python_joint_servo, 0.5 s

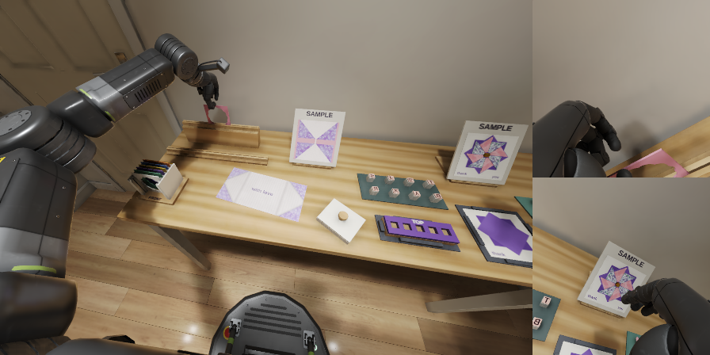R joints 119 89 -79 100 -101 89 -155, 423 -532 266, 0 0 -100, 95 -30 0, 96, tips 15 -12 123, 21 106 124, 4 106 125, -13 107 122, -28 104 102. L joints 100 38 -83 67 64 -63 36, 714 272 168, 11 1 -99, -99 -6 -11, 11, tips 17 -29 106, 18 -66 108, 6 -43 74, -10 -40 66, -22 -39 60. Torso joints 211. Base. Camera 135 9 491, 63 9 -77, 13 -99 -2
right.servo_j([2.084, 1.561, -1.378, 1.747, -1.757, 1.561, -2.707])
right.gripper.move(0.096)
right.move_thumb(0.015, -0.012, 0.123)
right.move_index(0.021, 0.106, 0.124)
right.move_middle(0.004, 0.106, 0.125)
right.move_ring(-0.013, 0.107, 0.122)
right.move_little(-0.028, 0.104, 0.102)
left.servo_j([1.752, 0.662, -1.450, 1.167, 1.126, -1.094, 0.635])
left.gripper.move(0.011)
left.move_thumb(0.017, -0.029, 0.106)
left.move_index(0.018, -0.066, 0.108)
left.move_middle(0.006, -0.043, 0.074)
left.move_ring(-0.010, -0.040, 0.066)
left.move_little(-0.022, -0.039, 0.060)
torso.move(0.211)
base.move(0.000, 0.000, 0.000)

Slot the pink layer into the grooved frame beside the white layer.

left.servo_j([1.751, 0.669, -1.450, 1.175, 1.124, -1.095, 0.636])
left.move_thumb(0.017, -0.029, 0.107)
left.move_index(0.017, -0.066, 0.107)
left.move_little(-0.021, -0.039, 0.060)
